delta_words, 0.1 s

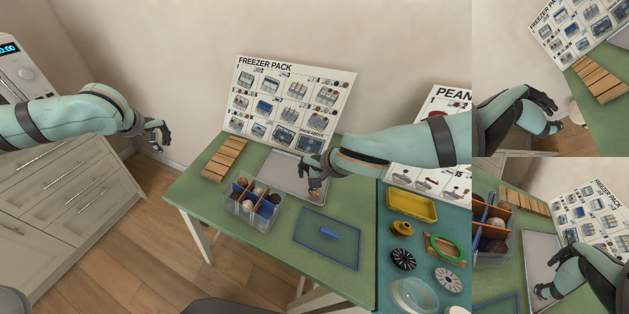R 181 408 293, 2 100 -8, -20 9 97, 25, tips 12 13 105, 13 65 105, 5 37 62. L -217 348 382, 1 100 1, -19 1 -98, 18, tips 12 -24 105, 20 -54 105, 6 -55 105. Base. Camera 500, -2 72 69, 100 3 0

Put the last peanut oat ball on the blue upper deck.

R right 36 down 22 away 11 tipaway 0 close 1t500500500i500500500m500500500 L right 0 open 1t500500500i500500500m500500500 B500500500
